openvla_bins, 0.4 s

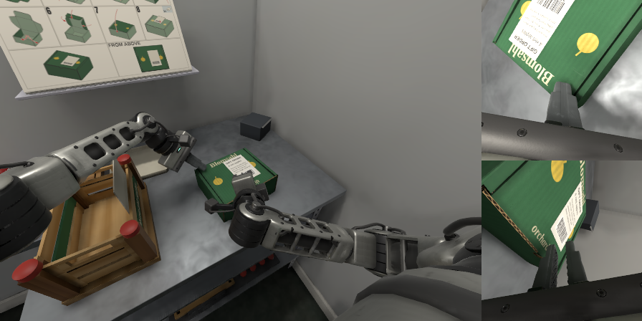R 23 62 526, 4 -25 97, -32 -92 -22, 13. L -127 19 590, 57 48 66, -44 86 -25, 0. Base. Head -24 41. Camera 505, 0 -75 -66

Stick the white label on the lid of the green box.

127 95 156 110 117 114 8 128 128 128 128 127 129 0 128 128 128 128 128
